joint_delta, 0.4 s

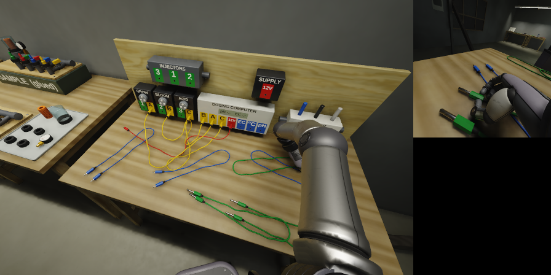R joints 99 35 10 52 123 86 17, 406 -510 3, -9 -61 -79, -99 14 0, 5, tips 14 26 90, 15 51 92, 5 36 62, -9 34 55. Torso joints 711. Base. Head -12 48. Camera 128 -18 602, 66 -14 -74, -21 -98 0

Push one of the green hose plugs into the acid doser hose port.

R497499500499500499502495t501505498i501493497m500500500r500501499 B500500500
